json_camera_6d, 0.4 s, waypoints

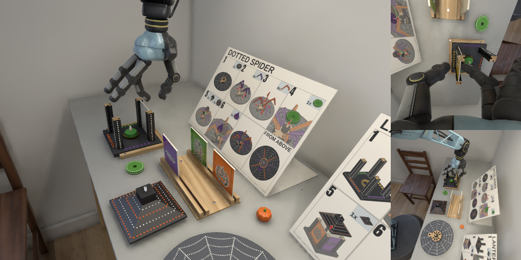R -119 -108 770, -10 87 49, -87 16 -47, 25, tips 0 -25 176, 30 125 157, 0 23 178, -30 124 157. Base. Camera 479, 3 -86 -52
{"arm": {"position": [-0.119, -0.108, 0.770], "rotation": [0.483, 0.474, -0.736, -0.870, 0.162, -0.466], "gripper": 0.025, "thumb": [0.000, -0.025, 0.176], "index": [0.030, 0.125, 0.157], "middle": [0.000, 0.023, 0.178], "ring": [-0.030, 0.124, 0.157]}, "base": [0.000, 0.000, 0.000]}

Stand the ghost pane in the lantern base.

{"arm": {"position": [0.001, -0.034, 0.692], "rotation": [0.477, 0.470, -0.743, -0.874, 0.168, -0.456], "gripper": 0.024, "thumb": [0.000, -0.025, 0.176], "index": [0.030, 0.125, 0.157], "middle": [0.000, 0.023, 0.178], "ring": [-0.030, 0.125, 0.157]}, "base": [0.000, 0.000, 0.000]}
